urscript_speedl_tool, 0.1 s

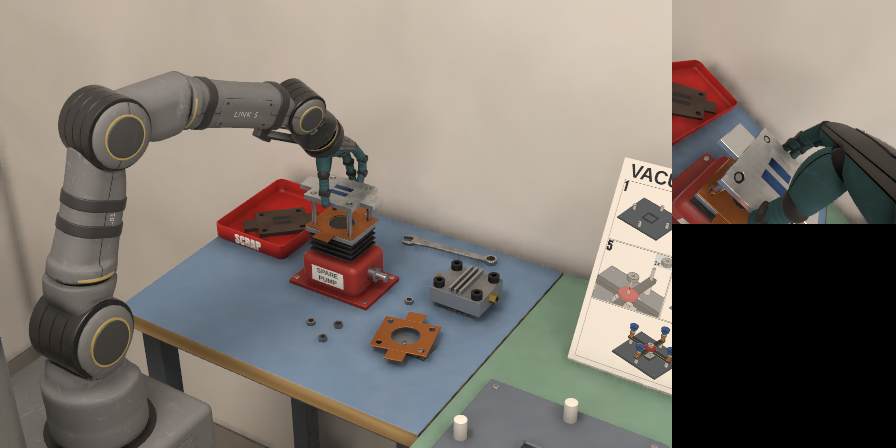R -25 853 1507, 2 100 1, 57 -2 82, 70, tips 12 -1 105, 17 81 106, 4 82 105. Camera 1847, -2 52 85, 100 4 0

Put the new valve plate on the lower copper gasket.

speedl(in_tool([0.000, 0.001, 0.024, 0.00, 0.00, 0.00]), a=5)
rq_move(82)
set_thumb([0.000, 0.000, 0.000])
set_index([0.000, 0.000, 0.000])
set_middle([0.000, 0.000, 0.000])
